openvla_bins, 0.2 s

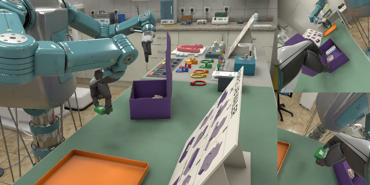R -118 49 867, 4 94 33, -66 -23 71, 25, tips 15 18 124, 15 72 125, 6 45 63. L 39 -156 1266, 4 99 14, 2 -14 99, 20, tips 15 -22 125, 15 -72 125, 7 -44 74. Base. Camera 1300, -5 -94 -34

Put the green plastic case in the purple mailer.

142 114 160 129 150 136 26 128 128 128 128 128 128 128 128 128 128 128 128 128 128 128 53 128 128 128 128 128 128 128 128 128 128 128 128
